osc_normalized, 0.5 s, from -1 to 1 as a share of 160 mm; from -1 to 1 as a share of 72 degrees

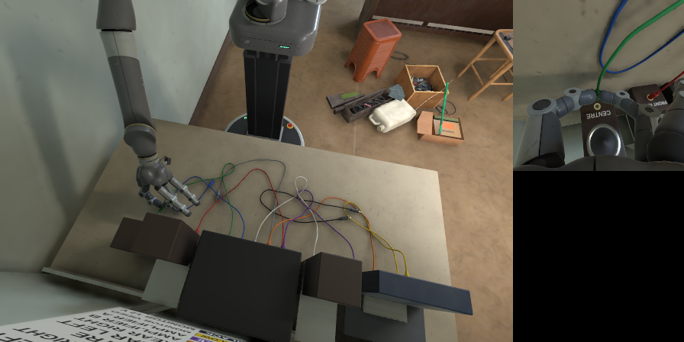R 701 -230 40, 56 18 -81, -1 98 21, 4, tips 0 -16 159, 30 125 156, 0 11 161, -30 126 156. Base. Camera 876 158 863, -42 -10 -90, -22 98 0

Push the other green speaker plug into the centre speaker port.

[0.188, 0.008, 0.015, 0.001, 0.015, 0.014, 1.00, 0.000, 0.000, 0.000, 0.000, 0.000, 0.000, 0.000, 0.000, 0.000, 0.000, 0.000, 0.000, 0.000, 0.000, 0.000]
